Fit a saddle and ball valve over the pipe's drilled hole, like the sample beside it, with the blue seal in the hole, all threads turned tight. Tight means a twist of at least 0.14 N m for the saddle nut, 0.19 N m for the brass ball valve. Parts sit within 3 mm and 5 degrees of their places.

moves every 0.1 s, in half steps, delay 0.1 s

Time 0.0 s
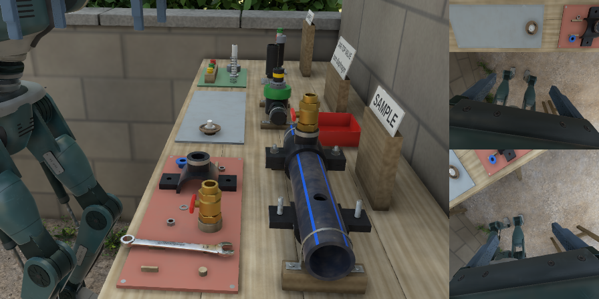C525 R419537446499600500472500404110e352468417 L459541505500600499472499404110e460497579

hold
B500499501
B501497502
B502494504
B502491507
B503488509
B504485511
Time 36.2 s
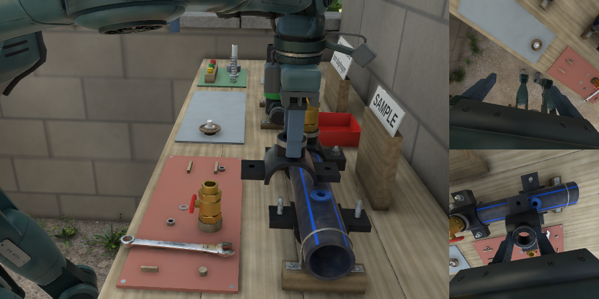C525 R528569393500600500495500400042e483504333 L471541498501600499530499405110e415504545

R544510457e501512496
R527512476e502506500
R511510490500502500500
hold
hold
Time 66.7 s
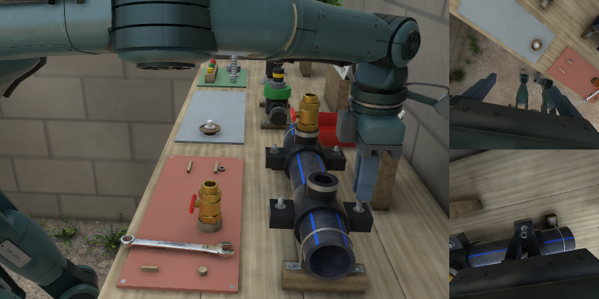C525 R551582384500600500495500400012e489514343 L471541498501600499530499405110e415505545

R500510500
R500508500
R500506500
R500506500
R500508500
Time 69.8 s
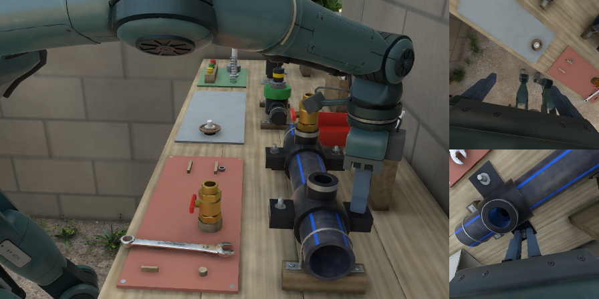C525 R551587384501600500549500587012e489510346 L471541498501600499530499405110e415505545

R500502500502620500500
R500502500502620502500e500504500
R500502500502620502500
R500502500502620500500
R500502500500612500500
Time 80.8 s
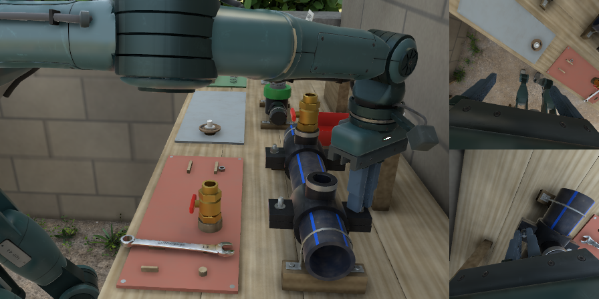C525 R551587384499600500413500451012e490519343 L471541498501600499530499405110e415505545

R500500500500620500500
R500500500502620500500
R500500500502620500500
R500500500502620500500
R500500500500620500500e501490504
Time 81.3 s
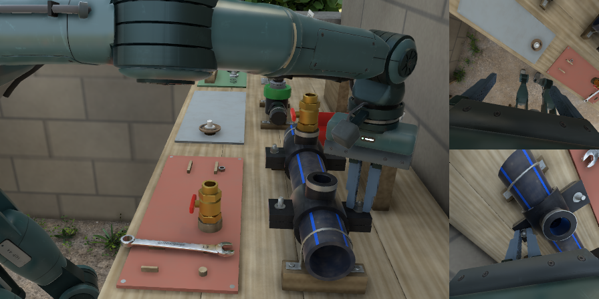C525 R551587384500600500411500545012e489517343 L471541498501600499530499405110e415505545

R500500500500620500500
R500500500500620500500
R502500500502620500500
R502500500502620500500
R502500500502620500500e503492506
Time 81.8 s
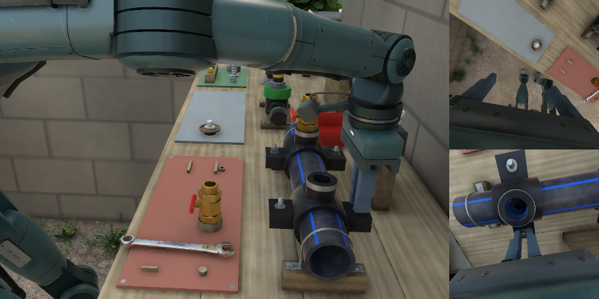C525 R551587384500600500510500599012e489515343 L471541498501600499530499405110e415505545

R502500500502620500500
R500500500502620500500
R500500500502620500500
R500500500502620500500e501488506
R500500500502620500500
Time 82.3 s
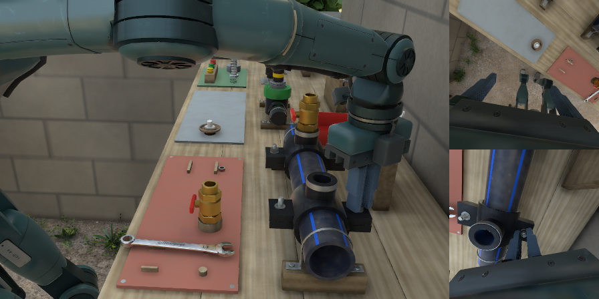C525 R551587384500600500588500547012e490513344 L471541498501600499530499405110e415505545

R500500500502620500500
R500500500502612500500
R500500500500570500500
R500500500500526500500
hold
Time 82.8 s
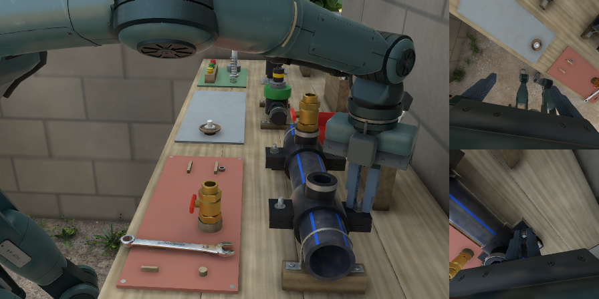C525 R551587384500600499584499446012e490511346 L471541498501600499530499405110e415505545

hold
R500500500500500500510
R500500500500500500507
hold
hold
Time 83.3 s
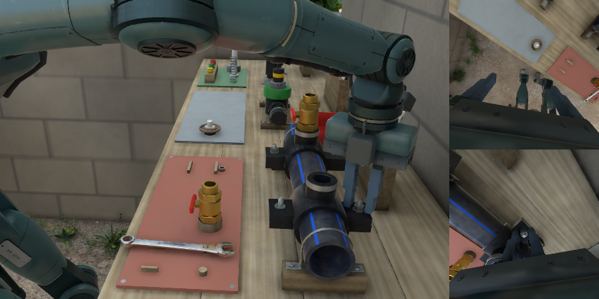C525 R551587384500600499583499444020e490511346 L471541498501600499530499405110e415505545

R500500500500492500500
R500500500500454500500
R500502500500412500500
R500502500500390500500
R500500498498386500500
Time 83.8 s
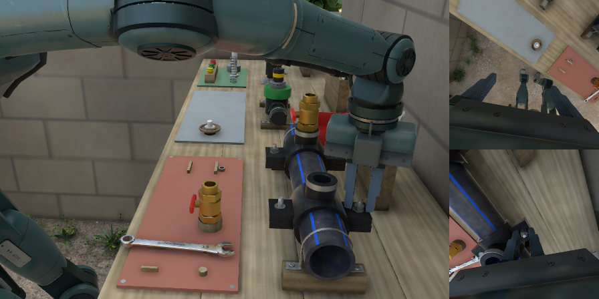C525 R551587384500600500596500473019e490512345 L471541498501600499530499405110e415505545

R500498500498384500500e500502500
R500500500500384500500
R500500502500386500500
R500500500500386498500
R500500500500384498500
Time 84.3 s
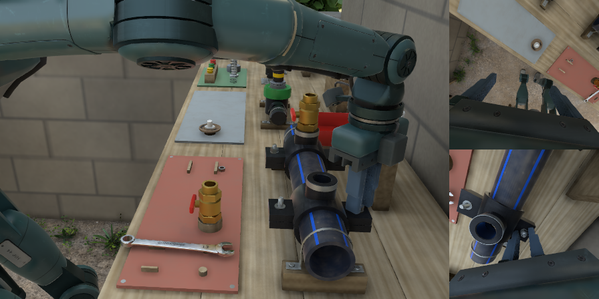C525 R551587384500600500578500562019e490514344 L471541498501600499530499405110e415505545

R500500500498384500500
R500500500498386500500
R500500500500386500500e500504498
R500500500500386500500
R500500500500384500500
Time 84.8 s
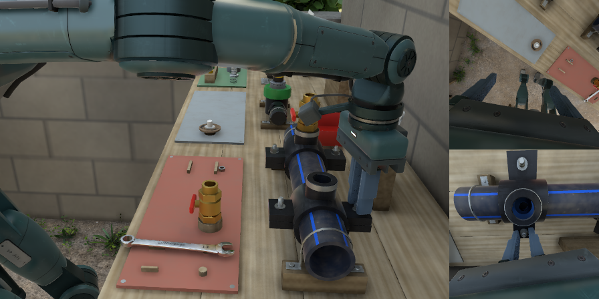C525 R551587384500600500485500599019e489516343 L471541498501600499530499405110e415505545

R500500500500384500500
R500500498500386498500
R500500500500386498500e500502498
R500500500498384500500
R500500502498384500500
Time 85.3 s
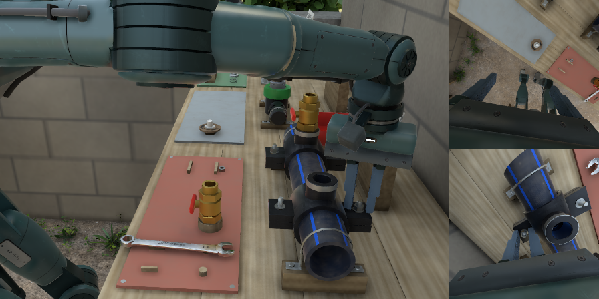C525 R551587383500600501407500537019e489517343 L471541498501600499530499405110e415505545

R500500502500392500481
R500500500500432500500
R500500498500474500500
hold
R502500498500508500500
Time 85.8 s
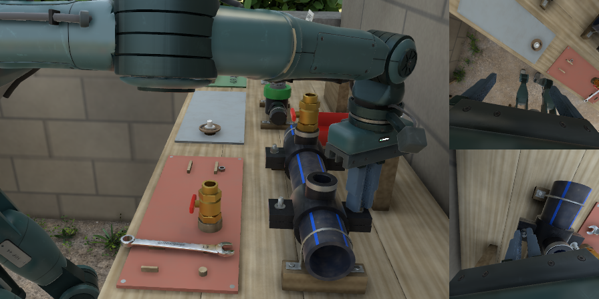C525 R551587384500600500410500456012e490519343 L471541498501600499530499405110e415505545

R502502498500544500500
R502502500500584500500e501490504
R502502500500606500500
R500502498500610500500
R500502498500608500500
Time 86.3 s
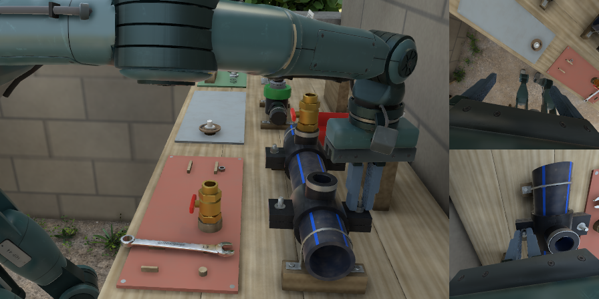C525 R551587384500600500400500505012e490517343 L471541498501600499530499405110e415505545

R500502498500608500500
R500502500500608500500
R500502500500608500500
R500502500502608500500e500490502
R500502500502610500500
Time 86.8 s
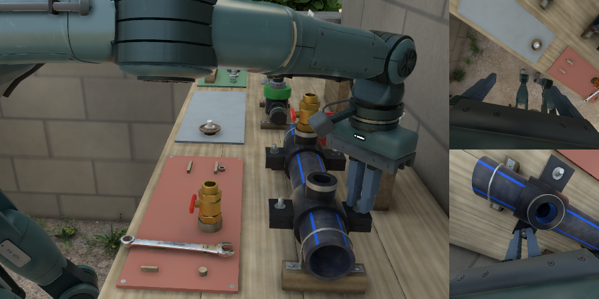C525 R551587384500600500441500580012e490516343 L471541498501600499530499405110e415505545

R500502500502610500500
R500502500500608502500
R500502500502608502500
R500502500502604500500
R500502500500584500500
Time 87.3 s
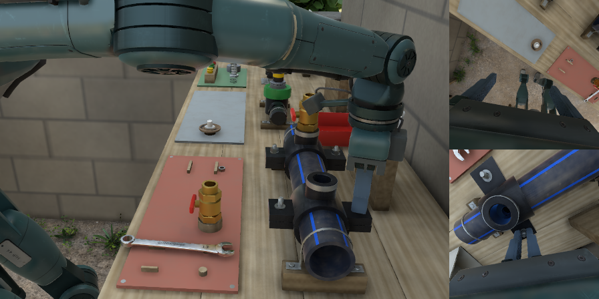C525 R551587384500600500544500590012e490515344 L471541498501600499530499405110e415505545

R500500500500564500500
R500500500500554500500
R500500500502550500500e503492504
R500500500502550500500
R500500500500548500500
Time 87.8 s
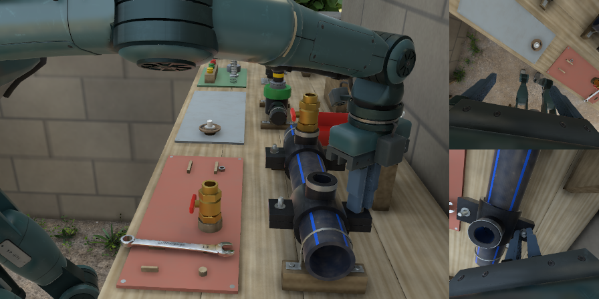C525 R551587383500600500585500552012e490513344 L471541498501600499530499405110e415505545

R500500500500532500500
hold
hold
R500500500500502500510
R500500500500502500507
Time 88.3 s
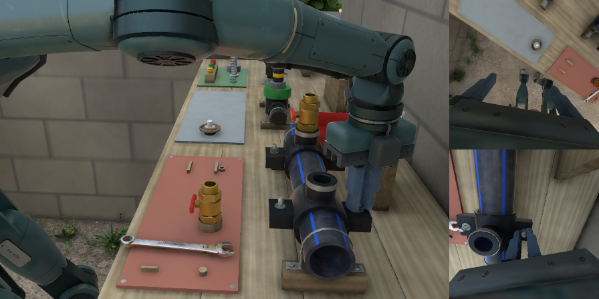C525 R551587383500600500596500528012e490513345 L471541498501600499530499405110e415505545

hold
hold
hold
hold
R500486500500494500500
R500466502500486500500
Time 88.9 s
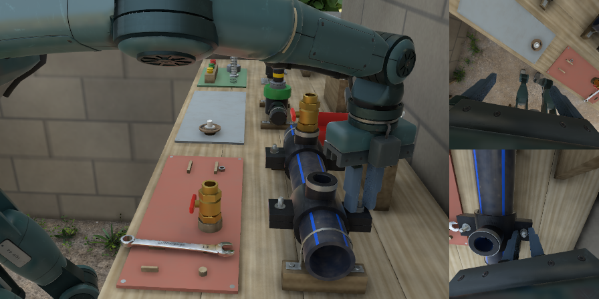C525 R551587383500600500596500527019e490513345 L471541498501600499530499405110e415505545

R495446507500458500500
R488434514500430500500
R480436525500414500500
R469444539500410500506
R461460548498410500500
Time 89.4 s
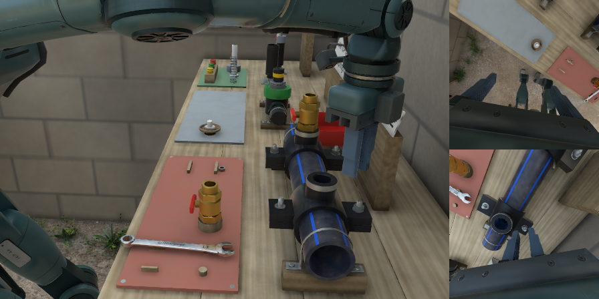C525 R548573388500600500569500573019e488507343 L471541498501600499530499405110e415505545

R457474553498410500500
R458488555500408500500e500486510
R456498555500408500500
R456504555500408500500
R458508555500410500500
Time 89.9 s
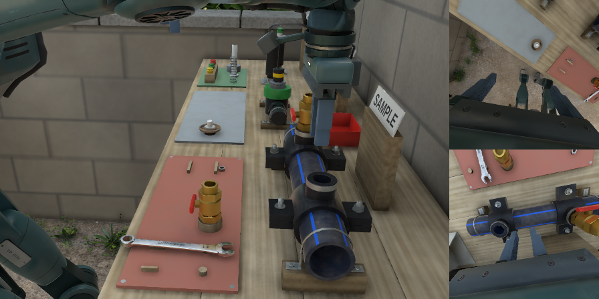C525 R538568400500600500500500600025e488504345 L471541498501600499530499405110e415505545

R457512553500410500500
R457516553500408500500
R459518553500408500500
R459522551500410500500
R459526551500410500500e508508529
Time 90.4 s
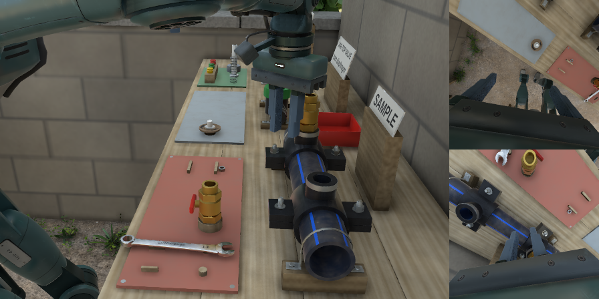C525 R525572416500600500421500561025e490506349 L471541498501600499530499405110e415505545

R461526548500408500500
R461528548498408500500
R461532548500408500500
R463534548500410500500
R463536548500410500500
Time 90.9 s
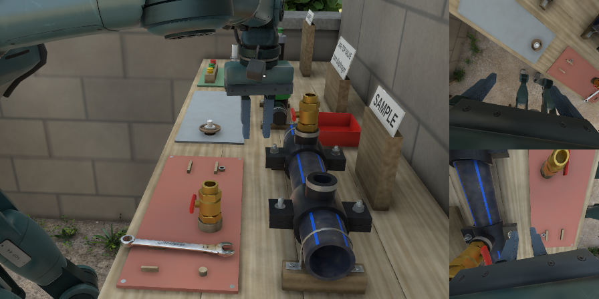C525 R515579429500600500402500481025e492510358 L471541498501600499530499405110e415505545

R463540548500408500500
R464544546500408500500
R466550544500410500500e503522544
R468554541500410500500
R475554532500418500500
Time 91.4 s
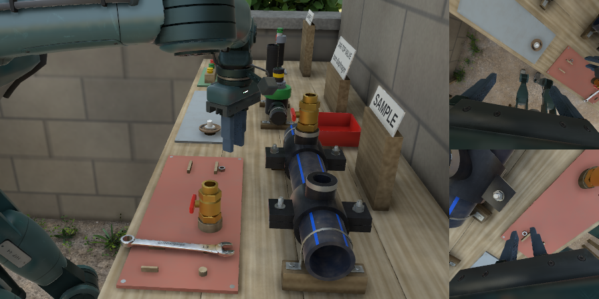C525 R506590440499600500441499419025e493516368 L471541498501600499530499405110e415505545

R481552523500430500500
R490542514500448500500
R495528507500468500500
R498512502500486500500
R500504500
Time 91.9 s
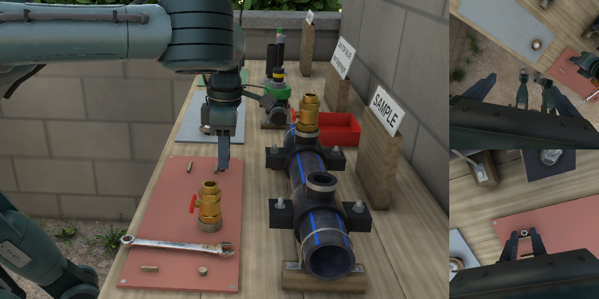C525 R502602445499600499494499400025e493523375 L471541498501600499530499405110e415505545

hold
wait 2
R502504500502500498500
R502508500
R502514500
R500516502
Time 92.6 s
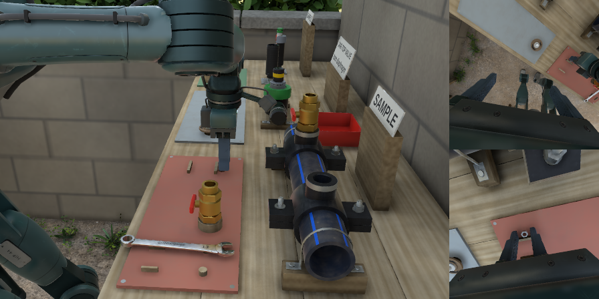C525 R502603445500600500495500400025e493524375 L471541498501600499530499405110e415505545

R500514502
R500508500
R500504500
R500504500500500500475
hold
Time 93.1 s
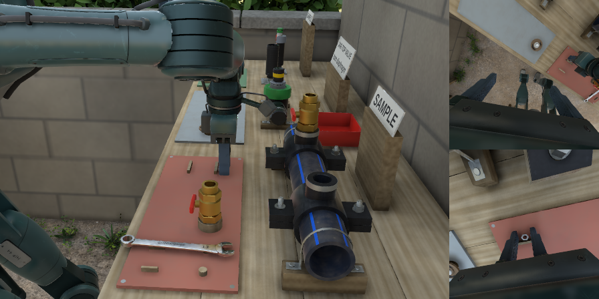C525 R502605446500600500495500400025e493525375 L471541498501600499530499405110e415505545

hold
hold
hold
hold
R500488498
R502472490
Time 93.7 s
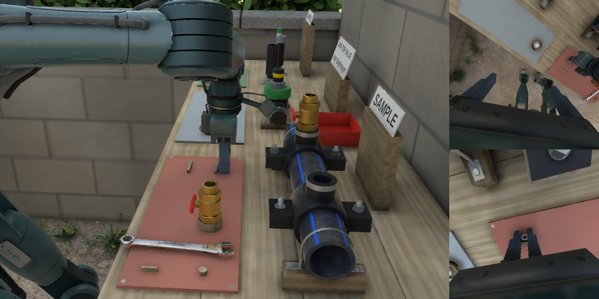C525 R502605445500600500495500400014e493525375 L471541498501600499530499405110e415505545

R515454463
R523446436
R532448416
R535454410
R534458406e487474417
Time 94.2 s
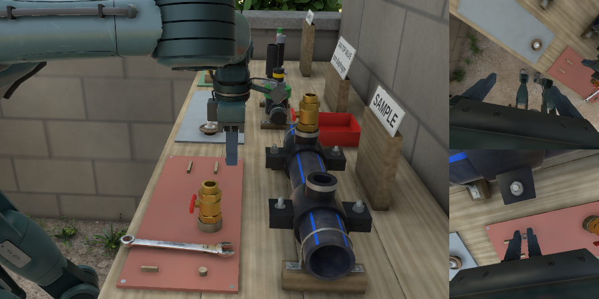C525 R506594434501600501495501400014e493519362 L471541498501600499530499405110e415505545

R534462404e482474418
R536466402
R536470402
R538468403
R536472404
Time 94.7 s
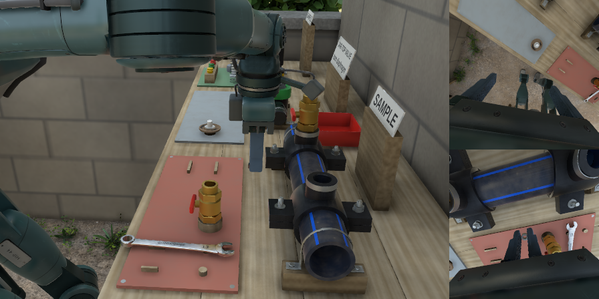C525 R516584408500600501495501400014e488514340 L471541498501600499530499405110e415505545

R533476412
R529484423
R520492446
R511498468
R506500485
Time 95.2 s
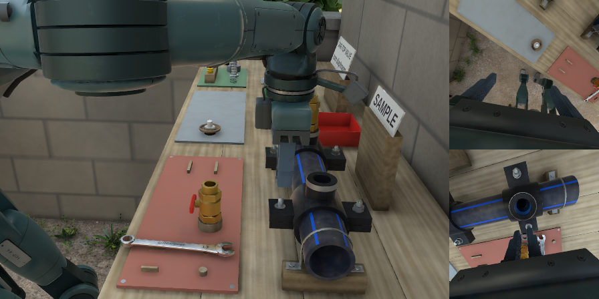C525 R524579387500600501495501400014e481514326 L471541498501600499530499405110e415505545

hold
hold
hold
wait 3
R498504500
R498508500
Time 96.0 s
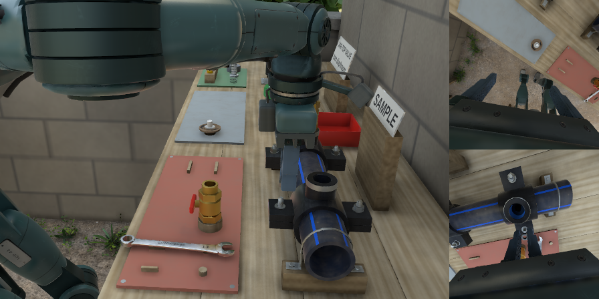C525 R524579385500600500495500400014e480514325 L471541498501600499530499405110e415505545

R498510500
R498510500e500494502
R498510500e500494502
R500510500e503500504
R500510500e502506502
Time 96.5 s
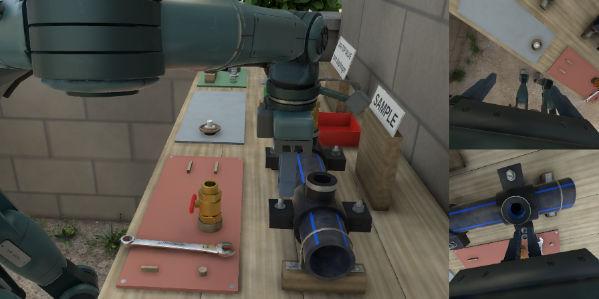C525 R524582385500600500495500400014e480514325 L471541498501600499530499405110e415505545

R500510500
R500510500
R500508500
R500506500
R500506500
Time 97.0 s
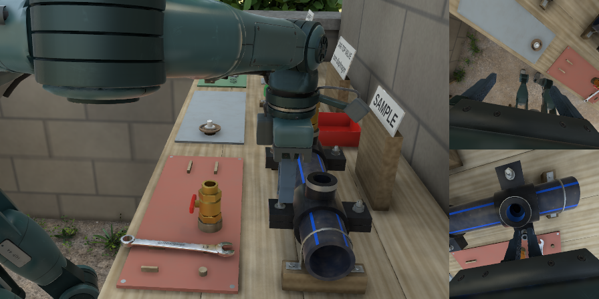C525 R524584385500600500495500400014e481515325 L471541498501600499530499405110e415505545

R500508500
R500508500
R500508500
R500510500
R502510500
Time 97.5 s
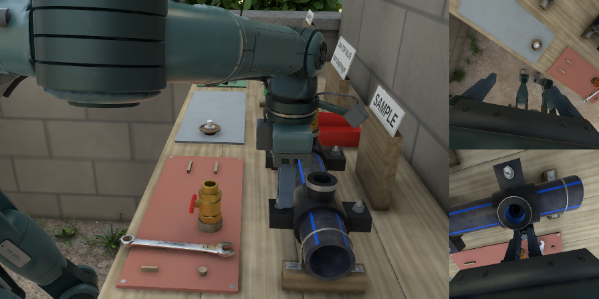C525 R524586385500600500495500400014e481516325 L471541498501600499530499405110e415505545

R502508500
hold
R500506500
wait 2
R500504498500546500500
R499504496500590500500
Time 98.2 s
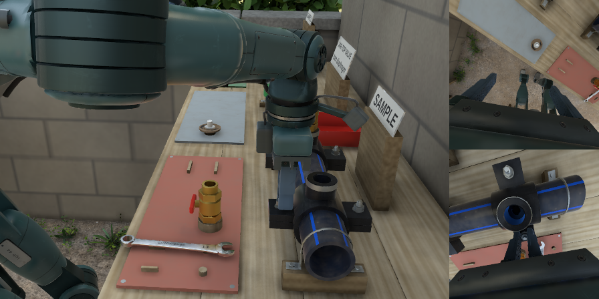C525 R524587385500600500492500400014e481516326 L470541498501600499530499405110e415505545

R497504496500610500500
R497504496500612500500e498492498
R495504497502612500500
R495504497502614500500
R494504499502614500500
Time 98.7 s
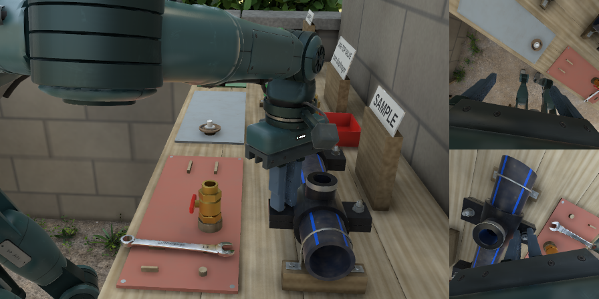C525 R523587384500600500412500452014e480515325 L471541498501600499530499405110e415505545

R494504499500612500500
R494504501502612500500e500492502
R494504503502612500500
R494504503502612502500
R495504505502612502500
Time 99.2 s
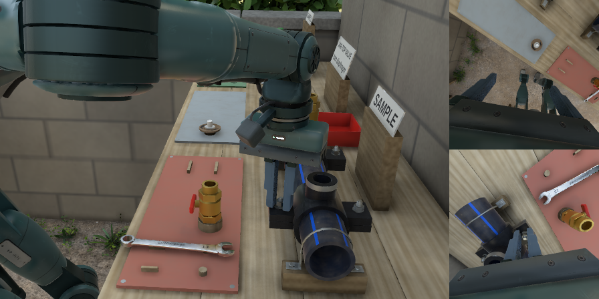C525 R522587384500600499413500549014e480514324 L471541498501600499530499405110e415505545

R497504505502614502500
R497504507502614502500
R499504506502612500500e503494506
R499504506500612500500
R501504508502612502500
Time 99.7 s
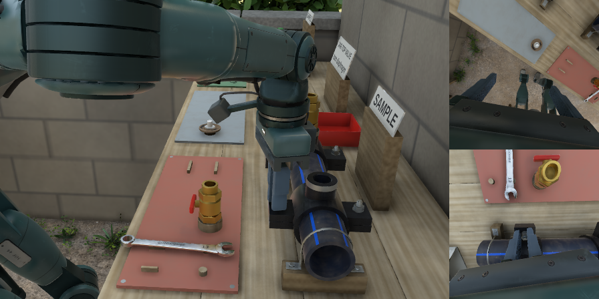C525 R521587385500600500485500599014e480514325 L471541498501600499530499405110e415505545

R501504508502612502500
R503504506502612500500
R503504506502612500500e503494506
R505504505502612500500
R505504503502614500500
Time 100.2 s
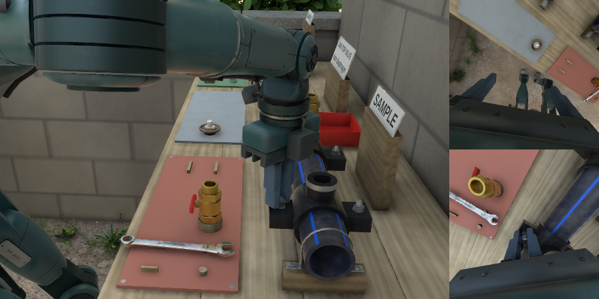C525 R521587386500600500576500565014e481513326 L471541498501600499530499405110e415505545

R507504503502614500500
R506504501502604500500e503494506
R504502501502566500500
R502502502502526500500
R500502502502506500500
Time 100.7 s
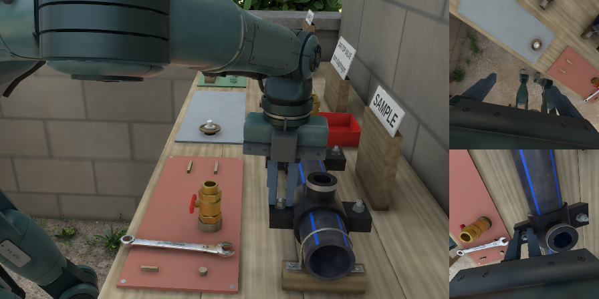C525 R523587387500600500598500482014e482512327 L471541498501600499530499405110e415505545

hold
R500502502500500500510
R500502502500500500505
hold
R502502500
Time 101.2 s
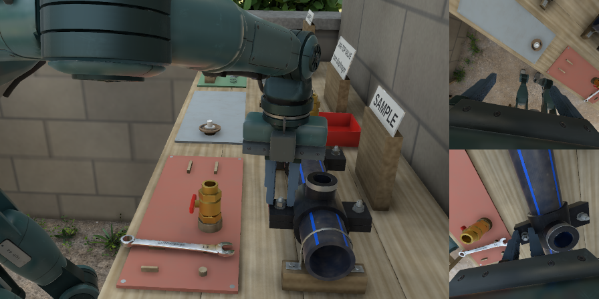C525 R522587387500600500598500481019e482512327 L471541498501600499530499405110e415505545

R502502498502494500500
R499500496500454500500
R499498494500412500500
R499498494498390500500
R499496494500386498500
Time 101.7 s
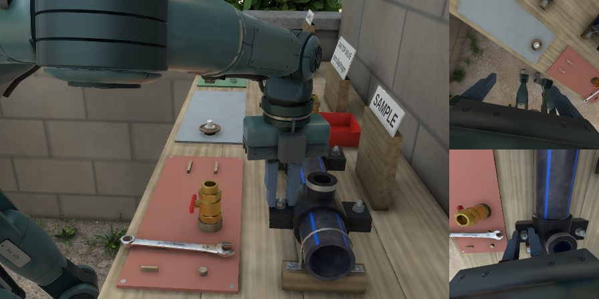C525 R522587386500600501598500522018e481513326 L471541498501600499530499405110e415505545

R500498498500384498500e497500496
R500500498498384500500
R500500500498384500500
R500500500498386500500
R500500498500386500500e500500500
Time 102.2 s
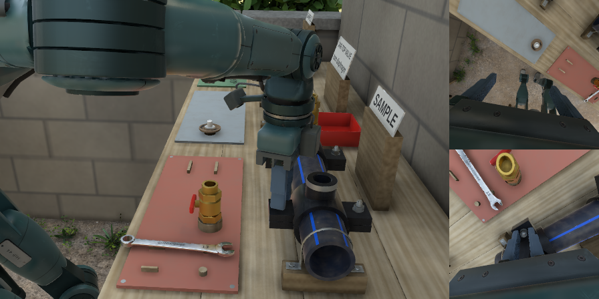C525 R522587385499600500529500596019e481514326 L471541498501600499530499405110e415505545

R500500500500386500500
R500500500500384500500
R500500500500384500500
R500500500500386498500e500500500
R500500500500386498500
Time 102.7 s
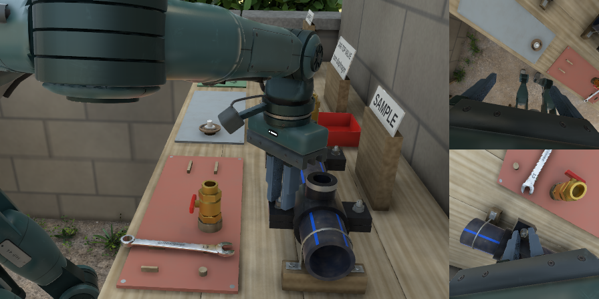C525 R522587385499600500432500573019e481515325 L471541498501600499530499405110e415505545

R500500500498384500500
R500500500498384500500
R500500500500386500500e500500500
R500500500500386500500
R500500500498386500500
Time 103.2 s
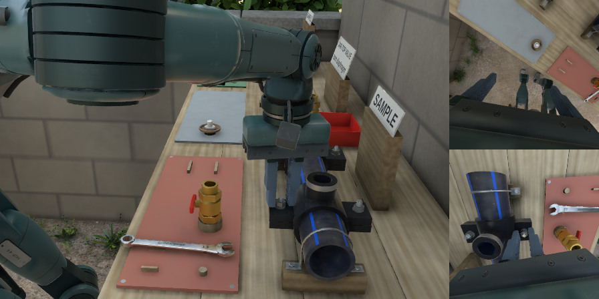C525 R522587385500600500401500488019e481515325 L471541498501600499530499405110e415505545

R500500500498384500500
R500500500500384500500e500500500
R500500500500394500481
R500500500500432498500
R500500500500474500500
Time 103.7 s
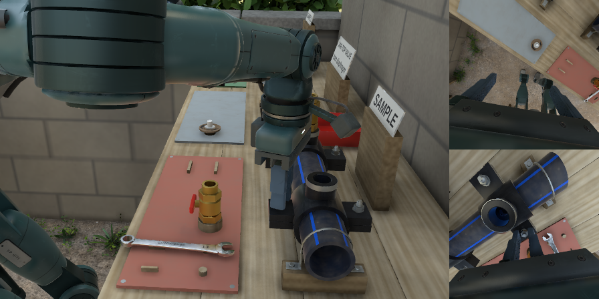C525 R522587385500600500465500406013e481516325 L471541498501600499530499405110e415505545

hold
R500500500500508500500
R500500500500546500500
R500500500500588500500
R500500500502610500500e500492502
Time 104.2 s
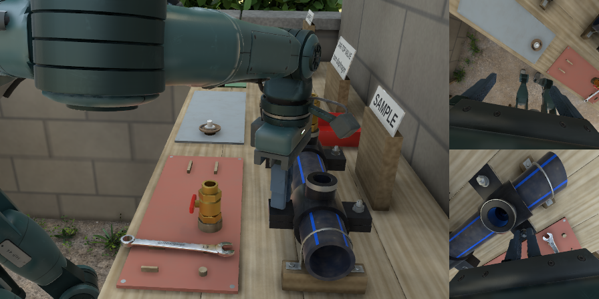C525 R522587385500600499449500414012e481516325 L471541498501600499530499405110e415505545

R500500500502614500500
R500500500502614500500
R500500500502614500500
R500500500502614500500
R500500500500614500500e500492502
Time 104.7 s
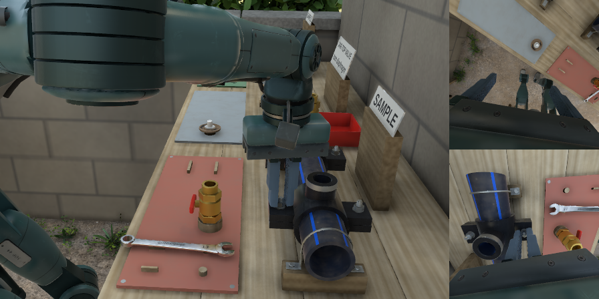C525 R522587385500600500400500499012e481515325 L471541498501600499530499405110e415505545

R500500500500614500500
R500500500502614500500
R500500500502616500500
R500500500502616500500
R500500500502614500500e500492502
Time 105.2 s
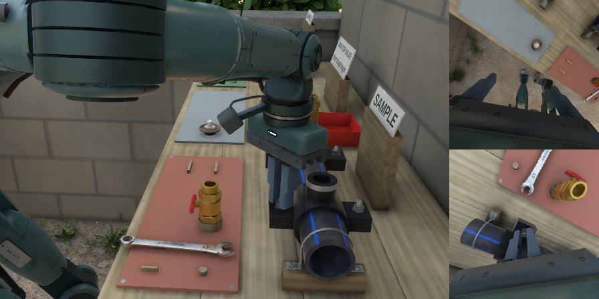C525 R522587385500600500449500586012e481515325 L471541498501600499530499405110e415505545

R500500500502614500500
R500500500502614502500
R500500500502614502500
R500500502502614500500
R500500502500614500500e500492502
